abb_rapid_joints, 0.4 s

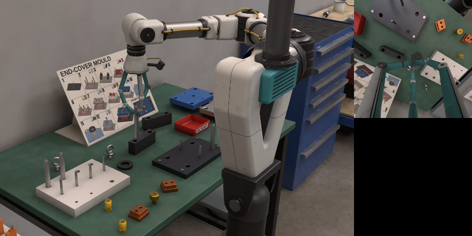R joints 85 49 -86 111 86 -91 -28, 558 -208 1053, 1 0 -100, 1 100 0, 10, tips 0 -10 198, 12 7 199, -9 5 199. Torso joints 474. Base. Camera -461 926 1735, 54 -73 -42, -79 -61 3
MoveAbsJ [85.1,48.9,-86.3,111.0,86.3,-90.8,-27.5], vmax, fine, tool0;
g_MoveTo 10.0;
Set_thumb [0.0,-10.0,198.3];
Set_index [11.9,6.9,198.9];
Set_middle [-9.0,5.2,198.8];
Set_torso [473.5];
Set_base [0.0,0.0,0.0];

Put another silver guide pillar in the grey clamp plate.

MoveAbsJ [85.5,64.2,-86.9,117.1,87.3,-90.0,-36.6], vmax, fine, tool0;
g_MoveTo 0.0;
Set_thumb [0.0,3.0,193.3];
Set_index [-8.1,-5.1,189.9];
Set_middle [11.0,-4.8,190.8];
Set_torso [472.6];
Set_base [0.0,-0.2,0.0];
